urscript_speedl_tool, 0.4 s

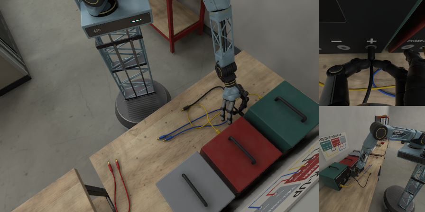R 351 1014 474, 33 76 -55, -85 -1 -53, 4, tips 0 -15 158, 30 95 176, 0 12 161, -30 95 176. Base. Camera 1952, -10 88 47, 99 11 0

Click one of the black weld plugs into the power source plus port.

speedl(in_tool([0.007, 0.003, 0.002, 0.00, 0.00, 0.00]), a=5)
rq_move(230)
set_thumb([0.000, -0.057, 0.022])
set_index([0.000, 0.060, -0.036])
set_middle([0.000, 0.082, 0.039])
set_ring([0.000, 0.056, -0.032])
set_base([0.000, 0.000, 0.000])
